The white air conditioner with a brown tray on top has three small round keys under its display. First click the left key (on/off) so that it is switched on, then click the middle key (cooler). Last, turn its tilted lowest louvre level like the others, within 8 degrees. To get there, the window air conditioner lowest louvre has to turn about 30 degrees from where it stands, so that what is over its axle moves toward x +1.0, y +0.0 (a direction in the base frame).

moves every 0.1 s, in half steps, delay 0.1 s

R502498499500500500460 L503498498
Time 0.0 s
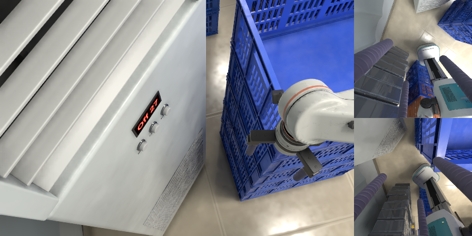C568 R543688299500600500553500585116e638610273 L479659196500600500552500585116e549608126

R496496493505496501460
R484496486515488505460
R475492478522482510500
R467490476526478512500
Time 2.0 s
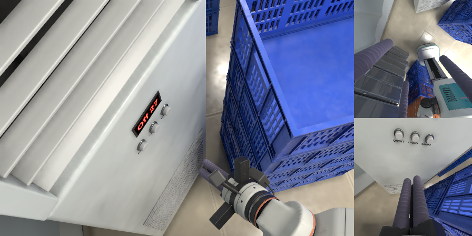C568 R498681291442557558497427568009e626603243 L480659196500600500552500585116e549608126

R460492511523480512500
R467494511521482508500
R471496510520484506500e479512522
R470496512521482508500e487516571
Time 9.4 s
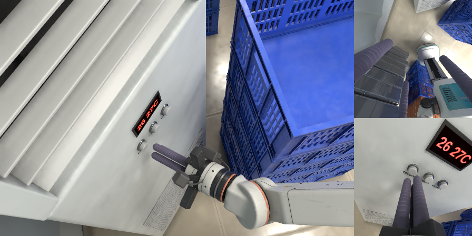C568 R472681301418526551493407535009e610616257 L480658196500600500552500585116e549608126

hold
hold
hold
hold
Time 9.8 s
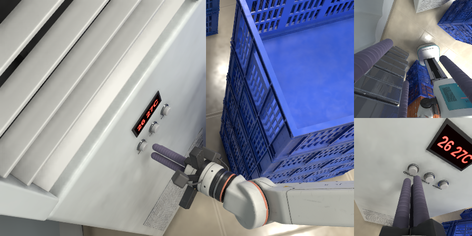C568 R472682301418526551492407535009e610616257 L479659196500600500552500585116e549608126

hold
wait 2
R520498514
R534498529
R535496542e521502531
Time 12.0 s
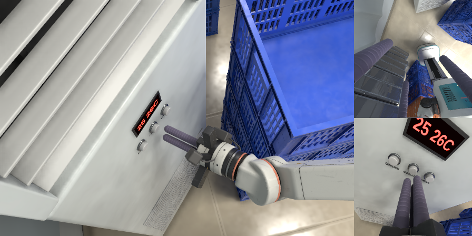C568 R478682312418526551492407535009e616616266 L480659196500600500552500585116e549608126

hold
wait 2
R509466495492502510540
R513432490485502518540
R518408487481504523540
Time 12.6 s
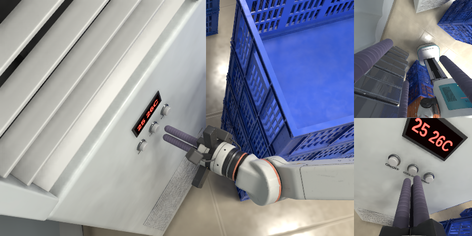C568 R479679311418525551495407537009e617615266 L479659196500600500552500585116e549608126

R521398485476504526540e540480501
R519394481475504529521
R516394483475504529500
R513394487477504528500
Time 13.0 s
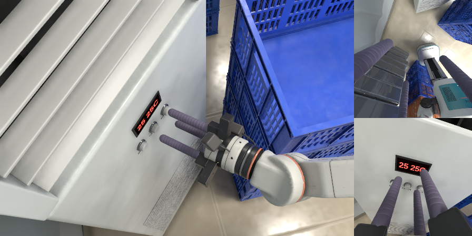C568 R482658308415517550514416552051e628610267 L480658196500600500552500585116e549608126

R511394491477504528500
R505400492477504528500
R499406498480504524500e501496490
R487422506483504522500
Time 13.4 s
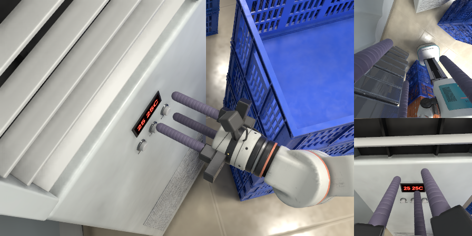C568 R484635306414508551532431565054e635608267 L480659196500600500552500585116e549608126

R475436513485504521500
R463462525485504518500
R457480529488502514500
R455492530494500509500
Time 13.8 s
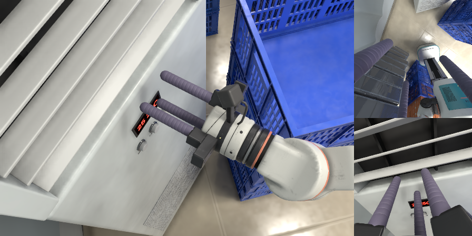C568 R479622309415502553544446572054e631610267 L480658196500600500552500585116e549608126

R457494529
R459496525501500502500
R462496523
R468498520
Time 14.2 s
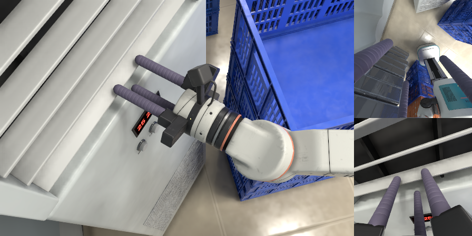C568 R468621316415500553546450574054e620615268 L479659196500600500553500585116e549608126

R475498517
R487498510
hold
R506498499
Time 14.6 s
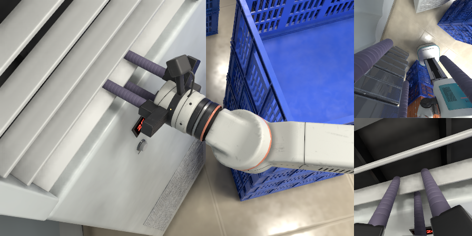C568 R461621320415500553546450573054e613618267 L479659196500600500552500585116e549608126

hold
hold
hold
hold
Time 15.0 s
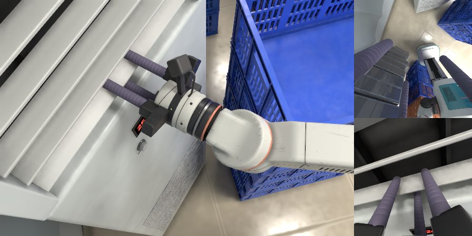C568 R462621319415500553546450573054e614618268 L480658196500600500552500585116e549608126

R502500499
R503500498
hold
hold
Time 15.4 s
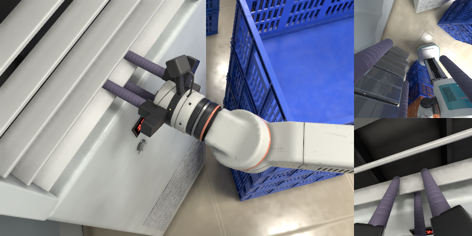C568 R461621320415500553546450573054e613618268 L479659196500600500552500585116e549608126

hold
R504496500500500500483
R504492500500500500469
R504492500
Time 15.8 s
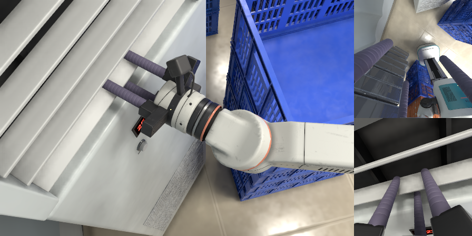C568 R462621320415500553546450573054e613618268 L480659196500600500552500585116e549608126

R504494500500500500460
R503494498500500500478
hold
hold
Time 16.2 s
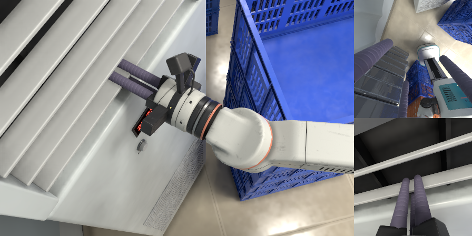C568 R462620320415500553546450573014e613618267 L480659196500600500552500585116e549608126

R502498499500500500526
hold
hold
R504498500
R516500492
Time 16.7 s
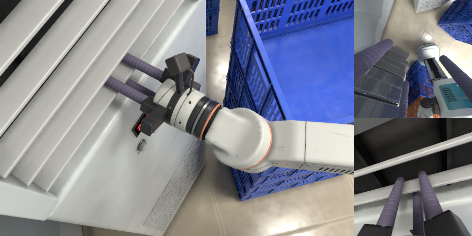C568 R461620320415500553546450573040e613618267 L480659196500600500552500585116e549608126

R537502480
R559502466
R576498456
R582496450
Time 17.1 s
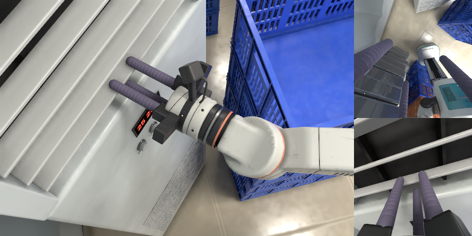C568 R468621316415500553546450573040e621614268 L479659196500600500552500585116e549608126

R580498451
R573500455500500500540
R563500462500500500540 L500500500
R549500473499500498540
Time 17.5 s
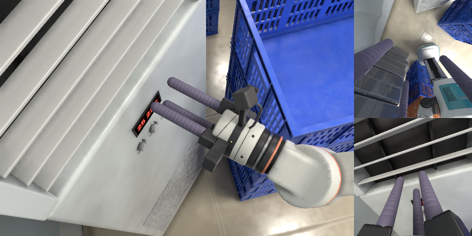C568 R485620305415499553546450573040e637608268 L480658196500600500552500585116e549608126

R535500481499500498540e525496503
R523498488500502500540e512502509
R510498494500502500540
R503498498500500500540
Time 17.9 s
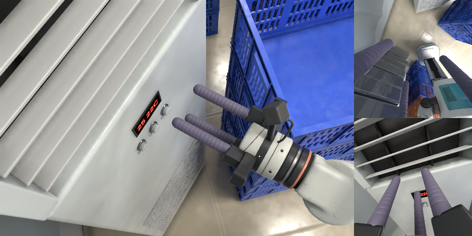C568 R493621300415500553546450574056e645607268 L480659196500600500552500585116e549608126

R502498499500500500532
hold
R503498498
hold
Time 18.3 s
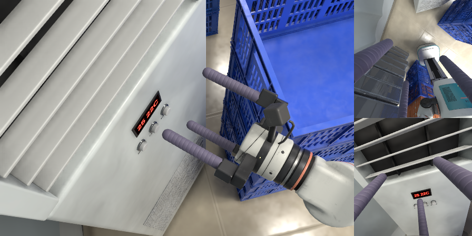C568 R493621300415500553546450573116e645607268 L480659196500600500552500585116e549608126

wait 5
R503496498
hold
hold
hold
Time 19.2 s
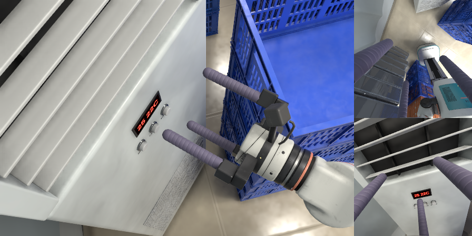C568 R493620300415500553546450573116e645606268 L480659196500600500552500585116e549608126

hold
hold
hold
hold
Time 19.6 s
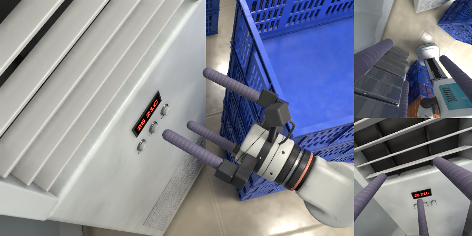C568 R493620300415500553546450573116e645606268 L480659196500600500552500585116e549608126

hold
hold
hold
hold
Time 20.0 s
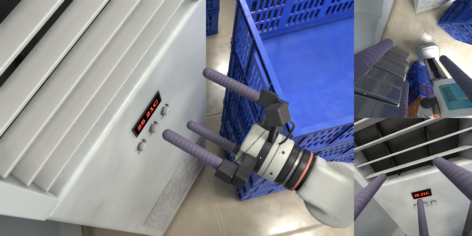C568 R493620300415500553546450573116e645606268 L480659196500600500552500585116e549608126

done
